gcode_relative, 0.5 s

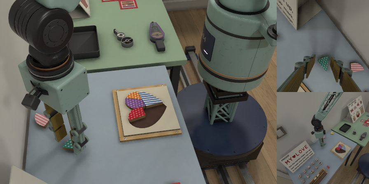R 672 479 849, 0 0 -100, 69 -73 0, 55. Base. Camera 586 990 1511, -12 -69 -71, -99 17 1

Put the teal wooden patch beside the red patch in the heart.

G91 G1 X0.6 Y0.2 Z-13.8
